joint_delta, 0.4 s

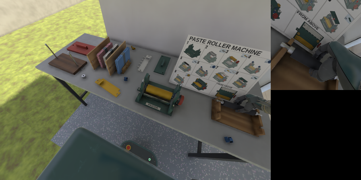R joints 103 76 -123 96 -107 36 -150, 554 -399 42, -1 0 -100, 100 1 -1, 26, tips 15 26 124, 24 67 125, 7 67 125, -10 40 64, -21 39 57. Torso joints 637. Base. Head 25 57. Camera 115 27 547, 50 24 -84, 43 -90 0

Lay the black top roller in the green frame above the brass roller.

R539519530517532564465485t502521494i499489497m499490497r500500495l500501496 B500500500
